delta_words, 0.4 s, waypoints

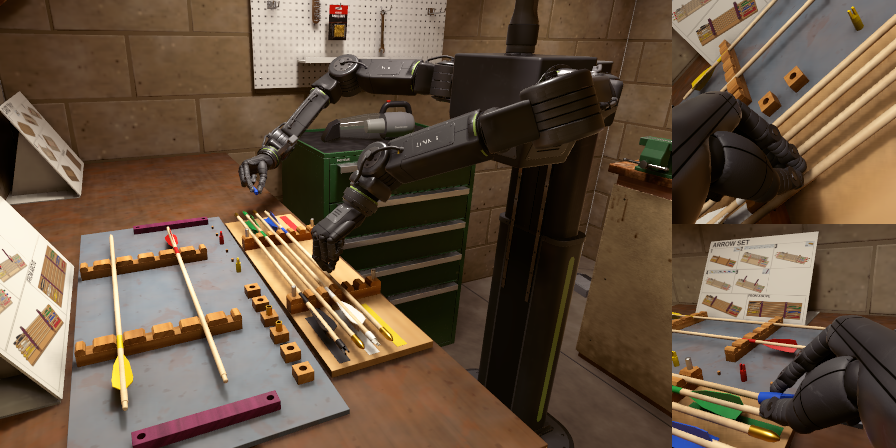R -197 353 1146, 17 63 -76, -85 -30 -43, 0, tips 14 30 105, 13 48 106, 6 37 57, -8 35 51, -18 34 46. L -8 386 787, 0 100 0, 90 0 43, 0, tips 12 -35 105, 20 -42 105, 5 -42 105, -8 -35 51, -18 -34 46. Base. Camera 445, 0 36 93, 100 -1 0

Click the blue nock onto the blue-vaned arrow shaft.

R right 16 down 23 away 21 tipnear 8 tipright 6t501506498i501494498m500500501r500500501l500500500 L right 0t500496499i499502499m500502499r500500500l501500501 B500500500
